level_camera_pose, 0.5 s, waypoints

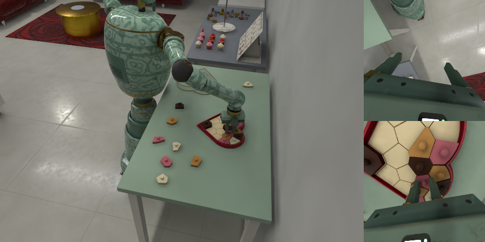R 253 939 967, -1 100 0, 100 1 7, 24. L -225 623 1843, 0 100 0, -70 0 71, 110. Base. Camera 1842, 0 67 74, 100 -1 0
R563735492499600500600501507024 L444656711500600500430500571110 B500500500

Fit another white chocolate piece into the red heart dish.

R564730492499600500600500506024
